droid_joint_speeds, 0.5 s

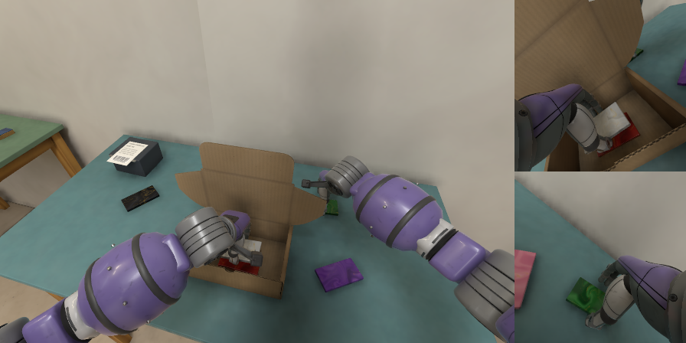R joints 50 29 -51 75 21 -62 49, 572 -192 30, 0 0 -100, 99 -16 0, 68, tips 15 5 125, 21 88 125, 4 88 125, -12 89 122. L joints 33 28 -53 115 12 -80 45, 399 41 61, 0 0 -100, -97 23 0, 50, tips 15 -15 124, 21 -80 125, 4 -80 125, -12 -79 121. Torso joints 537. Base. Head 0 42. Camera 90 0 579, 74 0 -67, 0 -100 0

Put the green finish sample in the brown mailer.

[-0.03, -0.03, -0.01, -0.07, -0.03, 0.07, 0.00, 0.62, 0.000, 0.026, 0.000, 0.000, -0.028, 0.000, 0.000, -0.028, 0.000, 0.000, -0.028, 0.000, -0.07, -0.01, -0.03, -0.13, -0.08, 0.16, 0.01, 0.46, 0.000, 0.044, 0.008, 0.001, -0.024, 0.003, 0.000, -0.018, 0.004, 0.002, -0.009, 0.000, 0.000, 0.000, 0.000, 0.000, 0.00, 0.00]
